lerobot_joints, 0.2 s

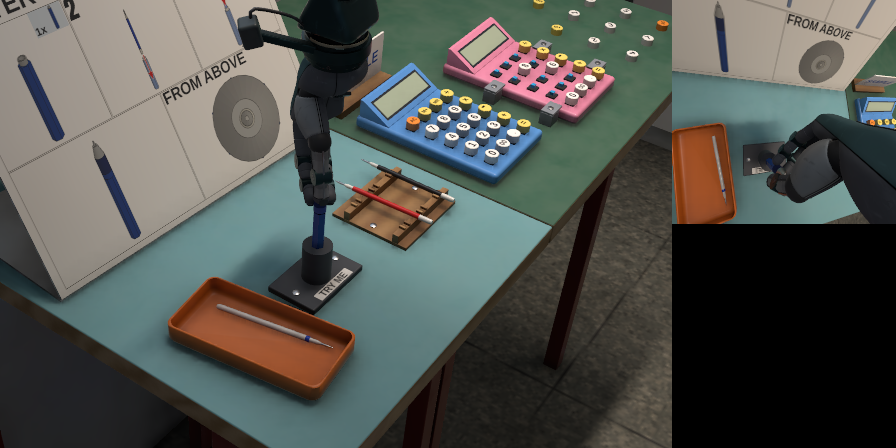R joints -8 25 90 65 50, 556 105 117, -44 40 -80, 59 -54 -60, 10, tips 15 34 124, 22 60 125, 3 58 125. Torso joints 489. Camera 70 752 735, 45 -63 -63, -79 -61 5
{"j1.pos": -7.9, "j2.pos": 24.8, "j3.pos": 89.7, "j4.pos": 65.2, "j5.pos": 50.1, "grip.pos": 11, "thumb_x.pos": 15.3, "thumb_y.pos": 34.0, "thumb_z.pos": 123.7, "index_x.pos": 21.7, "index_y.pos": 60.4, "index_z.pos": 125.2, "middle_x.pos": 3.4, "middle_y.pos": 58.1, "middle_z.pos": 125.2, "t1.pos": 489.3}

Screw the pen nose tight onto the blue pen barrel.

{"j1.pos": -7.7, "j2.pos": 21.8, "j3.pos": 94.1, "j4.pos": 64.1, "j5.pos": 77.9, "grip.pos": 0, "thumb_x.pos": 15.9, "thumb_y.pos": 45.3, "thumb_z.pos": 120.4, "index_x.pos": 20.7, "index_y.pos": 49.9, "index_z.pos": 121.7, "middle_x.pos": 4.2, "middle_y.pos": 55.0, "middle_z.pos": 124.0, "t1.pos": 489.3}
